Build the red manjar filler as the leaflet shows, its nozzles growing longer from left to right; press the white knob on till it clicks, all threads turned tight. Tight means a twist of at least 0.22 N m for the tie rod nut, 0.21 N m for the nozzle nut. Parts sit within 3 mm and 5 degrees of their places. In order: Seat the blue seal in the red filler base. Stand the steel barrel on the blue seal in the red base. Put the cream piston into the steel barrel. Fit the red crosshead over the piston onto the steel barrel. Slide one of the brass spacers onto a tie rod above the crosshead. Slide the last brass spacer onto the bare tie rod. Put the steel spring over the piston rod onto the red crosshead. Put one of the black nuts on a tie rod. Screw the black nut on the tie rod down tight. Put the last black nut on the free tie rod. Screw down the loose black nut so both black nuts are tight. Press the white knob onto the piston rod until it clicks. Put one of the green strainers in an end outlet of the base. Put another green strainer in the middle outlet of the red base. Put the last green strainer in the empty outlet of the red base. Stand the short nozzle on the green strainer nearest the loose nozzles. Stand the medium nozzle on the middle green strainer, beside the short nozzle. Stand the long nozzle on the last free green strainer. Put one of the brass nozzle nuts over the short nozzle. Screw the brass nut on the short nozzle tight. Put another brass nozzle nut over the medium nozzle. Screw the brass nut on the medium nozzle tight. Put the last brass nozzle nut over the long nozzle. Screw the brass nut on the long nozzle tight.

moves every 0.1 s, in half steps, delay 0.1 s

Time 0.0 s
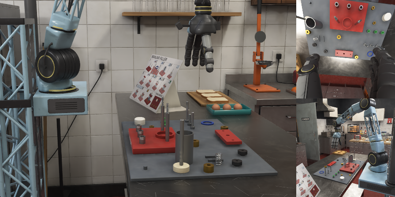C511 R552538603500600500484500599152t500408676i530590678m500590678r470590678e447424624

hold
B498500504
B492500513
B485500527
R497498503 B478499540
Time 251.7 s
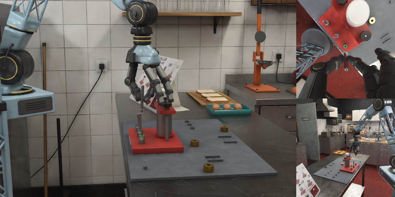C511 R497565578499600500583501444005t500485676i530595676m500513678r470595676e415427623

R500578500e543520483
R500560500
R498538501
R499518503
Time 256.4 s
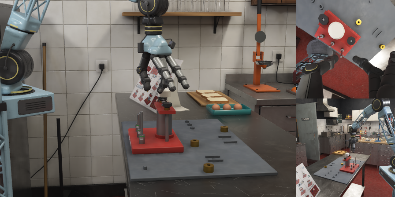C511 R509554581500600500560500420043t500466676i530625657m500532678r470625657e417428625

R589474520500566500500
R589478520500566500500
R591486519500566500500
R587498519499564498500
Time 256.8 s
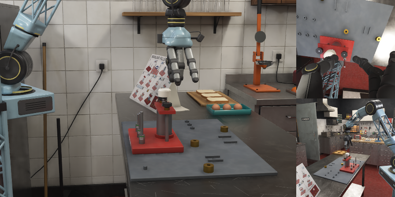C511 R528548585499600500515500401043t500466676i530625657m500532678r470625657e430434630

R576528518501556497500
R562560515501544497500
R539584508499528498500
R516592503499512498500
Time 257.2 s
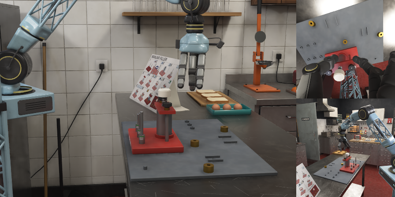C511 R544556588499600500477500403043t500466676i530625657m500532678r470625657e445444634

R500592500
R497592499
R500594500
R500594500
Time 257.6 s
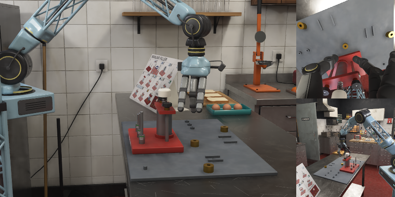C511 R544576588500600500474500403043t500466676i530625657m500532678r470625657e453451635

R497592499
R500584500
R501564502
R500542500
